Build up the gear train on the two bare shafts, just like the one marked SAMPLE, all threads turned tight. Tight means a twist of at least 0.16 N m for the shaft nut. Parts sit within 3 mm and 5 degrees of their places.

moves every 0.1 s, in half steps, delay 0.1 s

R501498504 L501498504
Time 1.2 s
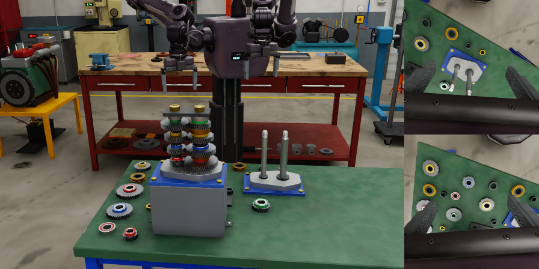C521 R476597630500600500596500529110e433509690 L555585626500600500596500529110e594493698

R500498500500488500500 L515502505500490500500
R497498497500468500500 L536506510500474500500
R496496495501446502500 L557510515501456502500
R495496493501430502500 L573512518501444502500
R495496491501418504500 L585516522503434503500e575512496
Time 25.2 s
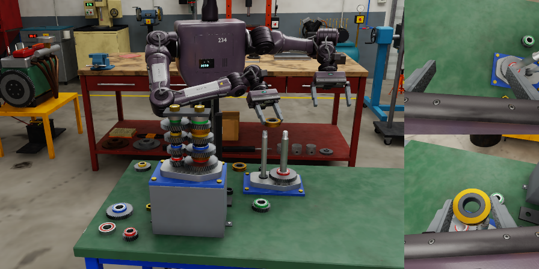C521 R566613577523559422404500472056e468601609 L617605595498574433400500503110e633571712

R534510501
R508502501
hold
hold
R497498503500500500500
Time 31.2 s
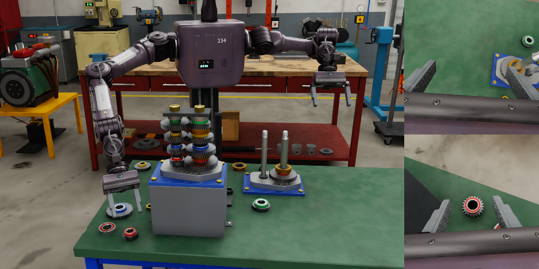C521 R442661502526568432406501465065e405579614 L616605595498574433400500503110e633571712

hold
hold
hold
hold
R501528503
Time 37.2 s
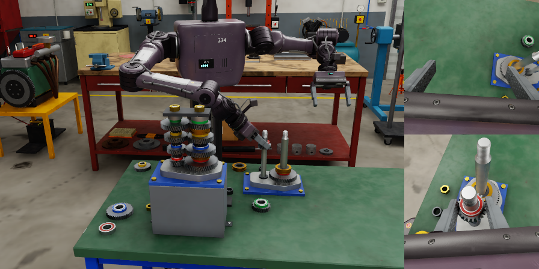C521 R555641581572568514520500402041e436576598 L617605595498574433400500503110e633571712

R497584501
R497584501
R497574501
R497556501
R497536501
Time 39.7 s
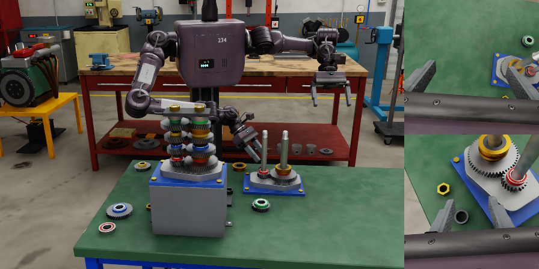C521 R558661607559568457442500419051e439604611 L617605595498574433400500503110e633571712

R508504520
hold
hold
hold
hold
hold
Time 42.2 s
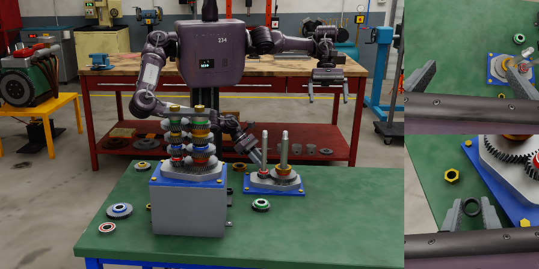C521 R558666610565568467455500411029e436599608 L609598595488574434402500518110e635567708

R490386499500444500500e466420463 L399414509497550501500
R491386495500444500500e481412464 L397416515497548501500
R494388487501444503500 L396418518497546501500
R493390476501446503500 L395422520497542501500
R495396460500450500500 L392426523497540503500
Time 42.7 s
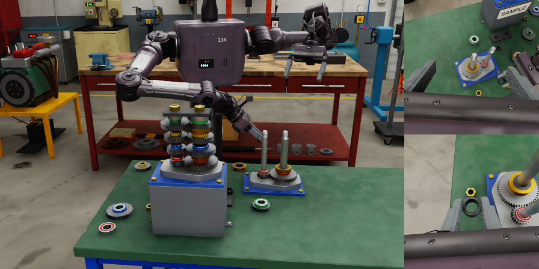C521 R556635607573568504505499400029e431577599 L581576598459572444420501559110e637554698

R495406443500456500500 L390430525499540504500
R495424424500460500500 L385438525499538502500e493432459
R495446411500466500500 L382448528499538502500
R495474418500476500500 L379460531499536504500
R495494435500484500500 L377474531499536504500
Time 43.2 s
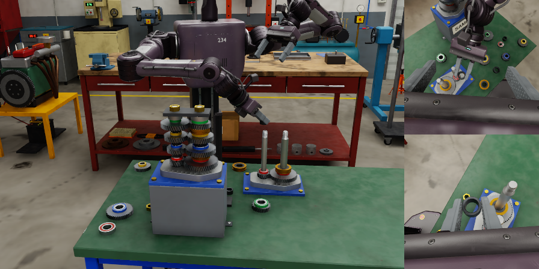C521 R555615588566568530542500409029e440562595 L551560605441571462446500584110e635537687

R495502466500492500500 L376496533499536504500e478450448
R497500490 L375518535499534504500e476454443
L384542533499530504500
R497498503 L396564529499526504500
L415584525499520504500
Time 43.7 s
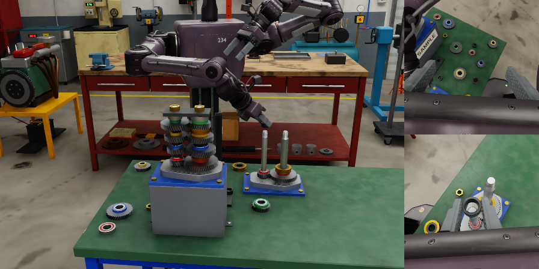C521 R555616581565569534547500411029e443560594 L519565613431570481474500597110e628526670

L429598522499518504500e471498426
L438606519499514502500e468504423
L448612516499512502467e467516420
L455614514499510502500e467530420
L461616509499508502500e464542422
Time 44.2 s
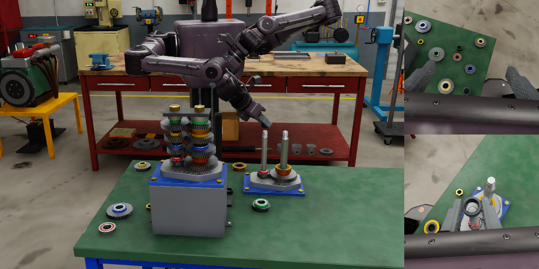C521 R555616581565569534546500411029e443560594 L502593618428569492489500599110e619528649

L464618506499506502500e461552423
L466620505499504502500e456560427
L469620504500504500500
L468620501500504500500
L465620498
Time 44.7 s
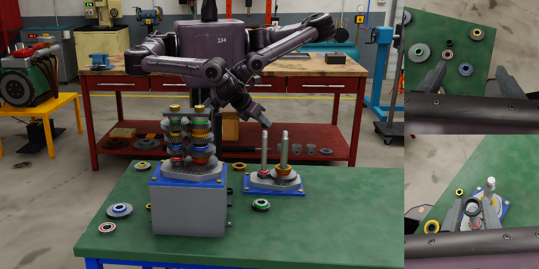C521 R555616581565568534546500411029e443560594 L492626619427568497496500600077e608545630

L463620496498502499500
Re505500498 L457614491e438580459
L449608488e432576465
L447586488500500500500
L453560488
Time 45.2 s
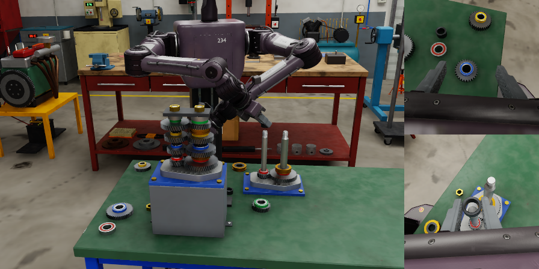C521 R555616581565568534546500411029e443560594 L480656617427568499498500600077e591566620

L473532493
hold
L500500500
hold
hold
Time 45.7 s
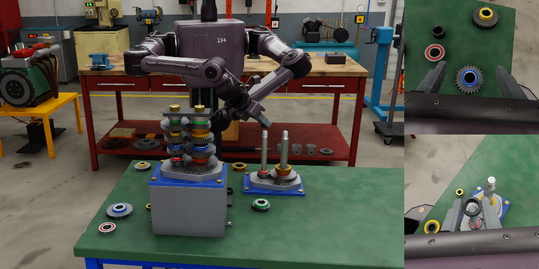C521 R555616581565568534546500411029e442560594 L475662615427568499498500600077e586570619

hold
R499512502
R501524503500498500500
R501530503
R501534503 L501504503
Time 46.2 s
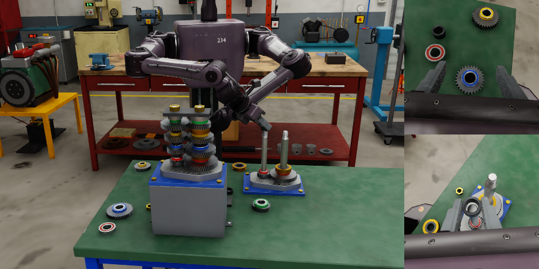C521 R555620581564568534547500412029e443562594 L475662615427568499498500600077e586570619

R499550504 L501526503
R499566502 L499550502e493546508
R500580500 L499554502e497558514
R499592502 L501546503498500499460
R499594502498502499500 L502528501497500501460
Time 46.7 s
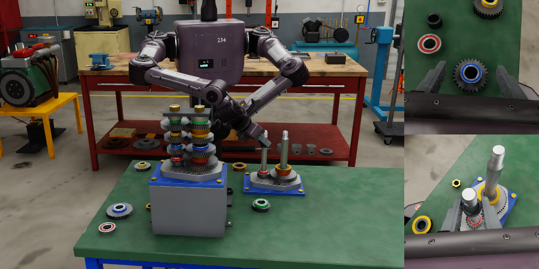C521 R555637581564568535547500412029e446568595 L475672615427568499498500600077e586578621

R499590502 L499514502500500500460
R499576502
R499554502 L499500502500500500460
R499530502 L502498501500500500460
R499514502500500500513 L501498503500500500490
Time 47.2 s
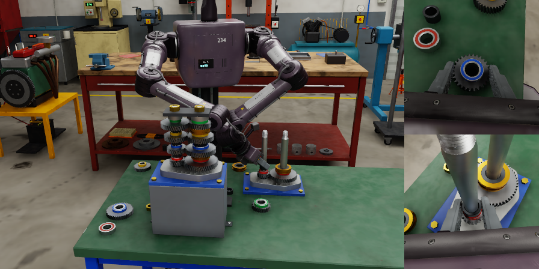C521 R555658581565568534547499412029e451579597 L474675615427568499498500600054e585581621

L499498502500500500490
L499498502500500500490
hold
hold
hold
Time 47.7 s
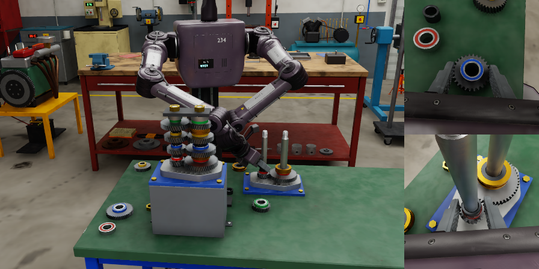C521 R555659581565568534547500412042e451579597 L474675615427568499498500600054e585581621

R496498501 L503494503500498500500
R474490491500506500500 L514474515500494500500
R446484479500512500500 L529448527499490502500
R416480473501522498500 L544422532499482502500
R398480470501532496500 L556404528500478500500
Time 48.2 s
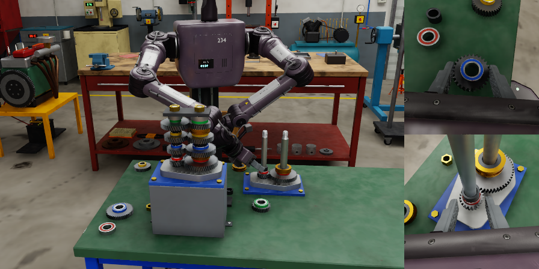C521 R544656576568568528538500408042e438579598 L481665620427568492490500599054e595576624

R388486473501542496500 L559394512500474500500
R386490475501548496500 L559390495500470500500
R386498479501550496500 L557392478500468500500e563428539
R385502483499554496500 L554394462500466500500e551426537
R383506482499558496500 L552396448500464500500e540430537
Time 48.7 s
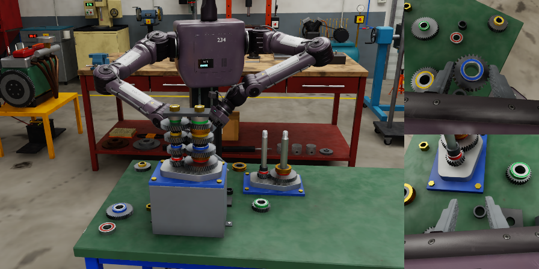C521 R512655569576565494493500400042e404579615 L497636616433568472462500592054e614557634

R383508482499560496528 L551400440500462500500e530432536
R382512480498560495500 L554404430499456502500e518436532
R381512477498558495500 L558410425499450502500e510438527
R383512471497554497500 L564418421500446500500e497440516
R385510466497552497500 L568430422500440500500e484444503
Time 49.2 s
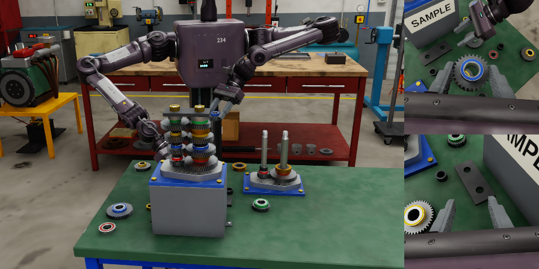C521 R479658562563562454441500419065e386574636 L512611598450568447427500568054e619540642

R383508459497548497500 L573448430500436500500e473448493
R385508453498542499500 L579468443500436500500e465456485
R389506448498538499500 L585490458498434499500e460468475
R393504443496534499500 L590510468498434499500e454478467
R396502440496530499500 L598530475500434500500e453488464
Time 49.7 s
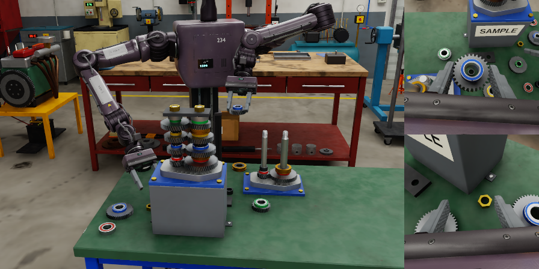C521 R447660548542560431414500448070e383570643 L534605583489568427401500515054e610530638

R400502439498528499500 L600544480500436500500e444476467
R417504445498522499500 L588548484498446499500e442468473
R438502459498516499500 L572540487499460497500e455482478
R467500478 L542522496501478498500e477494488
R493498495499504502500 L516504502500492500500e491500495
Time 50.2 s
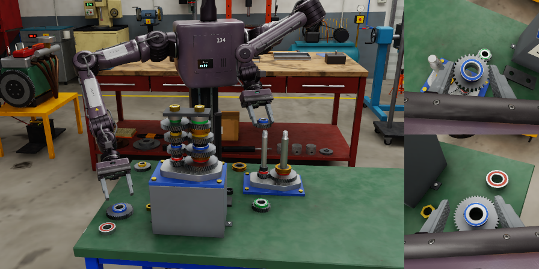C521 R427662535530558424407501464070e383571641 L553616579519568429404500474054e600525633

R503496503
hold
hold
hold
R503498503
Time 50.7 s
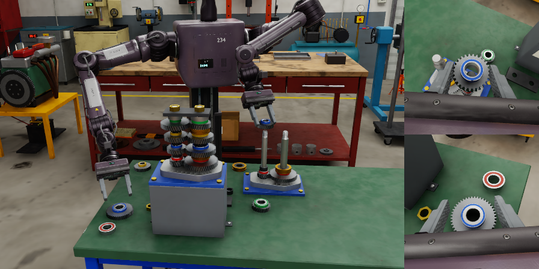C521 R427662535528558424406500465070e384571641 L554616579520568430404500472054e599525632

hold
R503496503 L503498503
hold
hold
hold
L499510502
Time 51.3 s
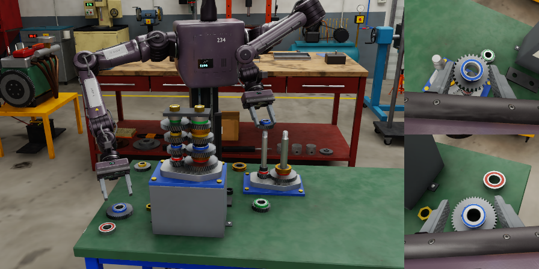C521 R427661535528558424406500465070e384571641 L554616579520568430404500472054e599525632

R501502503 L499522502
R501520503 L501528503
R501538503 L503532503
R501540503 L501544503
R501532503500500500460 L501558503
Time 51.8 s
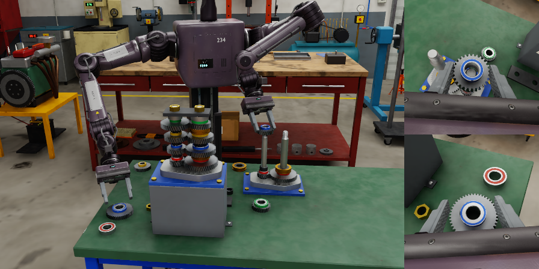C521 R427667535528559424406500465070e385575639 L554624579520568430404500472054e597531628

R501520503500500500460 L501572504e480546472
R501510504500500500460 L501580503e480556472
L501582503e506576483
L501580503e522592491
R502496501500500500460 L501566503e518570498
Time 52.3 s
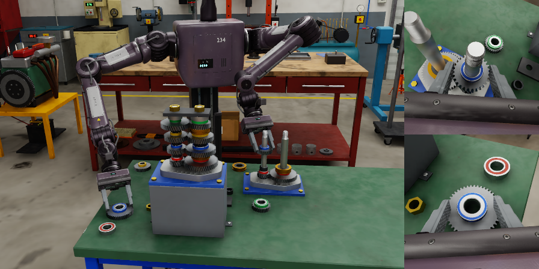C521 R427672535529559424406500465053e386577638 L554645579521568430404500472054e597549623

R502496501500500500460 L501546503e513546500
R502496501500500500490 L501524503e511530504
R502496501500500500490e504500495 L501514503500500500513e509522503
R502496501500500500490
hold
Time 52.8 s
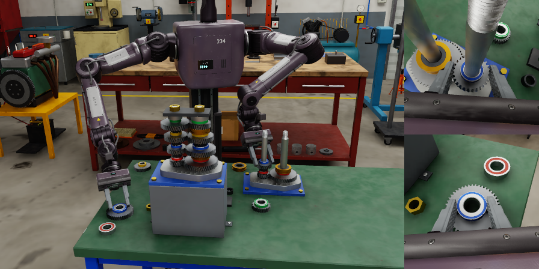C521 R427672535529559424406500465046e386577638 L554655579521568430404500472054e599557624

R501496503
hold
hold
R504494506 L501494504
R517482523 L497470508500502500500
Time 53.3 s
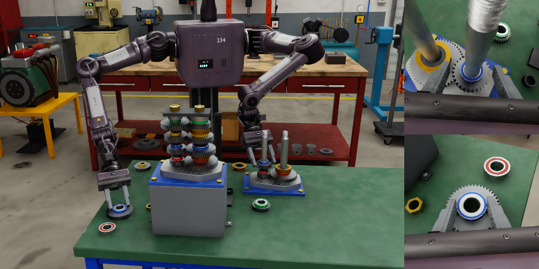C521 R427672535528559424406500465046e386576638 L554655578521568430404500472067e599557624

R535468544 L493440508500504500500
R556454564496502501500 L494412511500506500500
R572448578 L498396512500506500500
R583448578498502499500 L506388506498508499500e531434532
R585450570 L517388500500510500500e544430549
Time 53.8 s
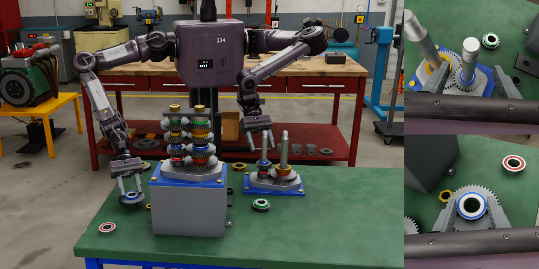C521 R440663550527559424406499466046e382570645 L552634580517568429403500477067e606545629

R589452565 L532394494500510500500
R591450562499502497500 L548402491500510500485
R597446555 L568414494500510500500
R601446550 L584426498499512502500
R601446544498500499500 L594444505499512502500
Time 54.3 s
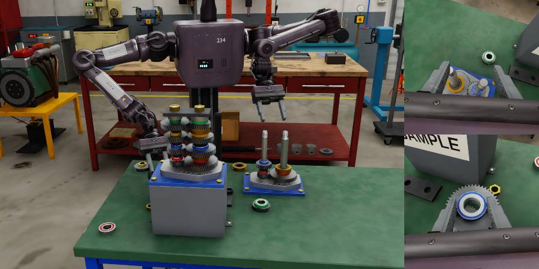C521 R465650567526559423405500468046e383572643 L565608578510568428401500487060e628538658

R601444538498502499500e532544452 L601460514498510499500
R602444530 L604474524498510499500
R605442522 L604488535500512500500
R604442518498500499500 L602498547500512500500
R604440513498502499500 L597506555500510500500
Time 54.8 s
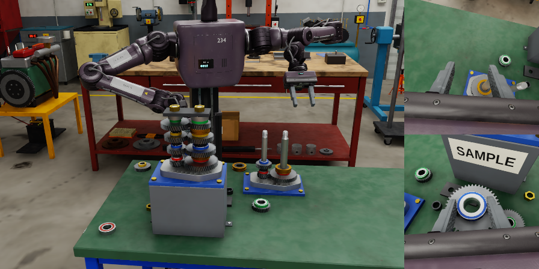C521 R490637575525559423405500469046e391583632 L590600583502568427400500497052e638553690

R604438507 L589510565500510500500e470580617
R604440500 L584512570499510497500e458574606
R601440497 L567510562498510499500e458556576
R601440495499500497500 L548508551500510500500e468536550
R603444496 L524502528
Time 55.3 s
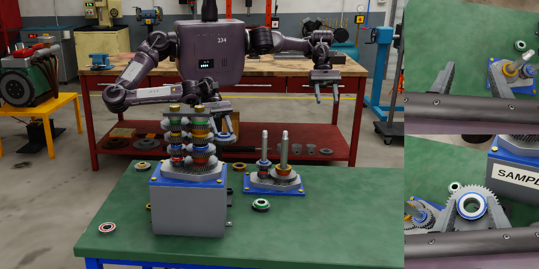C521 R522620575523559423404499471046e424605617 L616603601494567426400499508052e627575724

R604450499498500499500
R609460504
R611472511 L495498502
R613486516499500497500
R610498518
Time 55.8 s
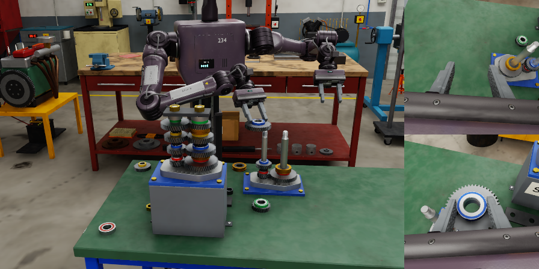C521 R553611575523559423404499472046e457604609 L618604602493568427400500509052e626576725

R595504514
R569508508
R535504504
hold
hold
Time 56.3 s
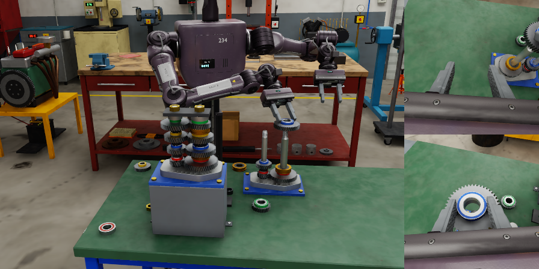C521 R573613577523559423404500472046e472601610 L618604603493568427400500509052e627576725

hold
hold
hold
R497496503
hold
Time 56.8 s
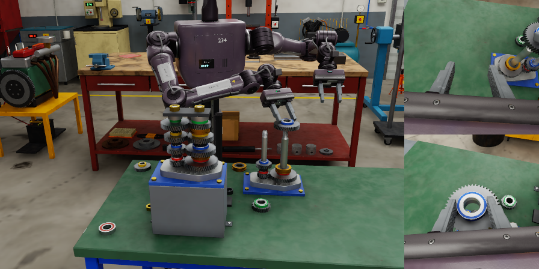C521 R573613577523559423404500471046e472601610 L618603603493568427400500509052e626576725

R495496502498500499500
hold
hold
R494506504
R492518506
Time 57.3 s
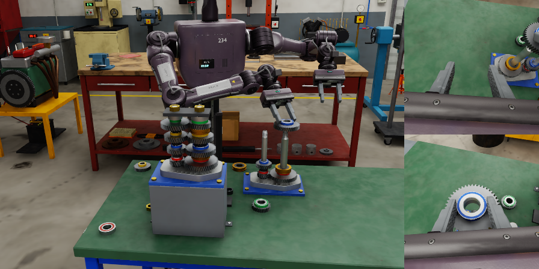C521 R572613577523559422404500471046e471601610 L618603603493568427400500509052e626576725

R492524504
R495528502
R497542503
R497556503
R497568503
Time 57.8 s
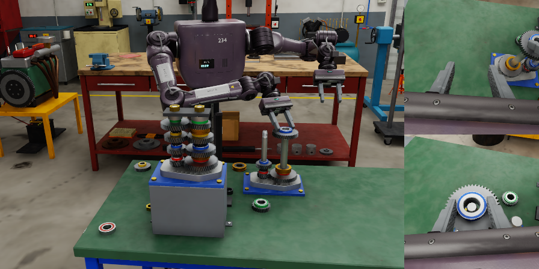C521 R572624577523559422404500471046e469602610 L618603603493568427400500509052e626576725

R497576503
R497580503
R497576503e508512513
R497560503
R495544502
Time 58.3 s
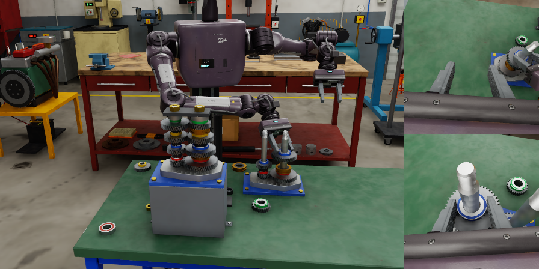C521 R572646577523559422404500472046e469605612 L618603603493568427400500509052e626575725

R497524503
R497512503500500500513
R497502501
R497498503
hold
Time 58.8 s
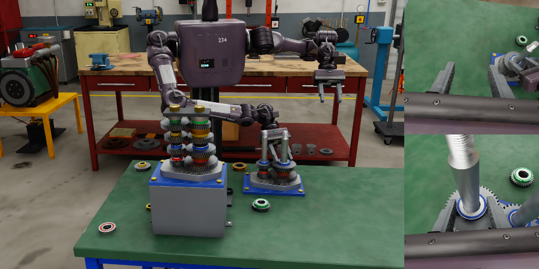C521 R572652577523559423404500471053e470605613 L618603603493568427400500509052e626575725

hold
hold
R496498505 L494498498
R494486530502492501500 L475500481
R489476555504482501500 L453502460
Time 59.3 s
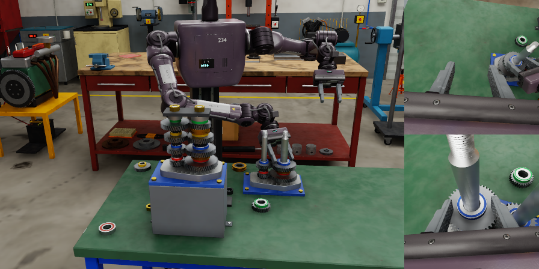C521 R571650580525559423405500469059e468605613 L616604601493568427400500509052e628574723

R467474575508472503500 L430502441
R442476581509466505500 L412504431
R416486564509464505500 L399506433
R399498541507468505500 L393508441
R388508522507472505500 L390510451500500500500
